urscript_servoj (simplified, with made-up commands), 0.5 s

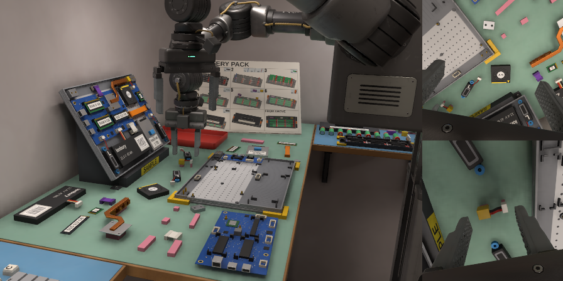R joints 93 8 -112 88 -69 4 71, 526 -78 869, 0 0 -100, -99 -16 0, 53. L joints 125 25 -115 127 -64 20 143, 423 174 1053, 0 0 -100, 73 69 0, 110. Torso joints 742. Base. Camera 95 987 1222, 30 -91 -27, -95 -32 3
right: servoj([1.6296, 0.1346, -1.9587, 1.5346, -1.1969, 0.0750, 1.2423])
right: rq_move(132)
left: servoj([2.1773, 0.4336, -2.0036, 2.2109, -1.1206, 0.3460, 2.4910])
left: rq_move(0)
set_torso([0.742])
set_base([0.000, 0.000, 0.0000])

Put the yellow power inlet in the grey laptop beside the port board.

right: servoj([1.5949, 0.1317, -1.9733, 1.5163, -1.1746, 0.0410, 1.2292])
set_base([0.000, 0.000, 0.0003])
